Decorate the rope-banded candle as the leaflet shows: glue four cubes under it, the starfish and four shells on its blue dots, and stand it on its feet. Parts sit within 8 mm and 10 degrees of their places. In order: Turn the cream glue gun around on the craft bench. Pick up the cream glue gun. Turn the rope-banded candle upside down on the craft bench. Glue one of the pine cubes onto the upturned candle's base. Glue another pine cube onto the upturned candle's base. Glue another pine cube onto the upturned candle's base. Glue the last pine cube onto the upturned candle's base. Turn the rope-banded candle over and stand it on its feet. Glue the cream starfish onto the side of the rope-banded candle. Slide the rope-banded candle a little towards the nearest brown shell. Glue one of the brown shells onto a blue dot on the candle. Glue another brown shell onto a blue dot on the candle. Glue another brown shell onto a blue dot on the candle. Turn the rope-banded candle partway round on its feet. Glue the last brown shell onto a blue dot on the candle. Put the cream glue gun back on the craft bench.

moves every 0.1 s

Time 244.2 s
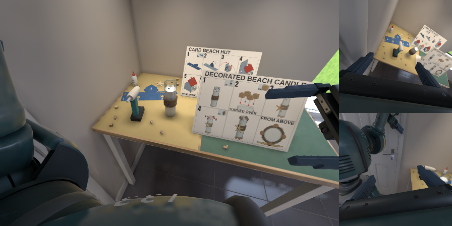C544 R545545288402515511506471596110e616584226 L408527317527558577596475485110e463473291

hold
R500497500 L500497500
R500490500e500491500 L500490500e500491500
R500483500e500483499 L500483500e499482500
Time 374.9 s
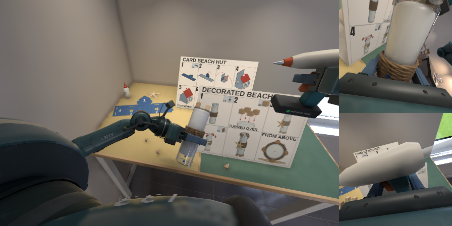C544 R590548329517544588598500481055e622566233 L528601319593536492520433429071e409597294

L508489486471483501500
L505492488470485499500
L502495490469487498500
L500497492469488498500
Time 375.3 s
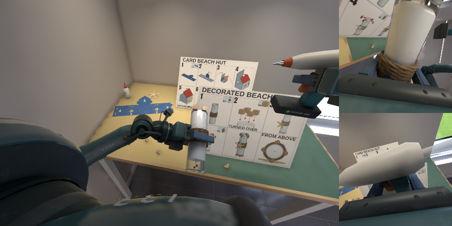C544 R590548329517544588598500481055e622567233 L530598314594533497531410470071e412603288

L498499495469489497500
L496502498469490496500
L494504501468492496500
L492505503468493496500
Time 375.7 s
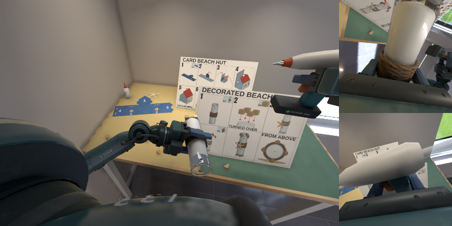C544 R590548329517544588598500481055e622567233 L529599313596527496527406519071e412606281

L490506505468495497500
L488507507468496497500
L487508510467498497500
L487508511467499497500
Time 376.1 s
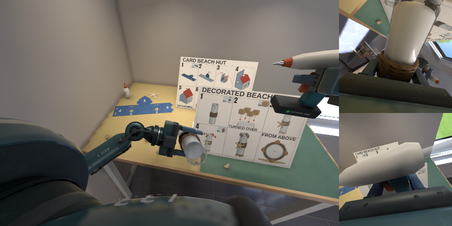C544 R590548329517544588598500481055e622567233 L524602316598519490521425562071e411606277

L487508511467501497500
L487508511468502498500
L488508511468504499500
L489507510468506500500
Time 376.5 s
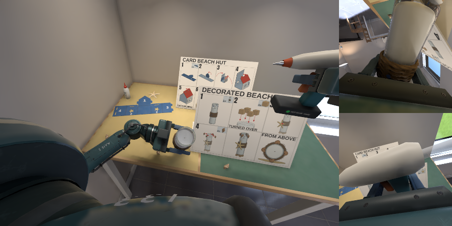C544 R590548329517544588598500481055e622567233 L519607321598509480522462590071e412606279

L492506507469508501500e508501513
L494505504473508502500
L497509501482506501500
L499513500492503501500
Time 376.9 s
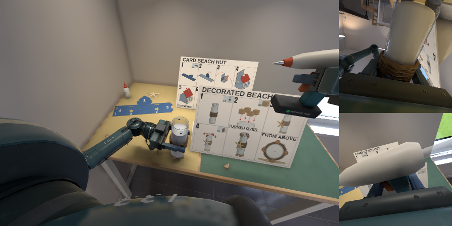C544 R590548329517544588598500481055e622567233 L516610323595501468532498595071e415606283

L500510499
L500503499
hold
hold
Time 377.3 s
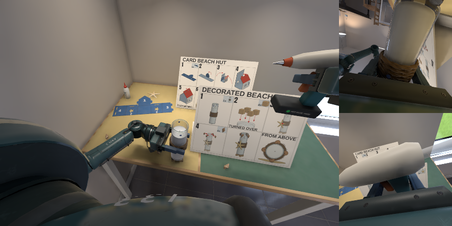C544 R590548329517544588598500481055e622567233 L516613323594501467533500594071e416607283

L500499500
L500501500
L500503500
L500504500
L500499499
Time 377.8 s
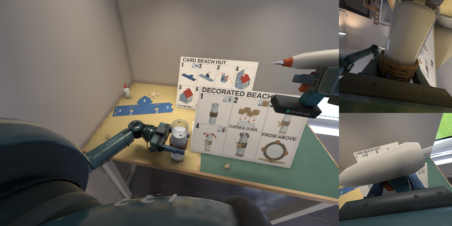C544 R590548329517544588598500481055e622567233 L516613323594500467533500594071e416607284

hold
hold
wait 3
L500500500500500500521
hold
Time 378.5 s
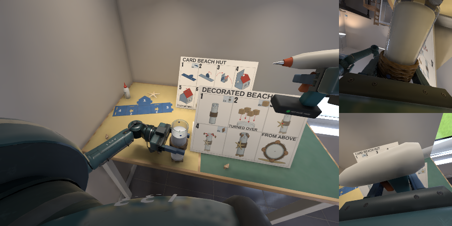C544 R590548329517544588598500481055e622567233 L516613323594500467533500594070e416607283

hold
hold
hold
hold
hold
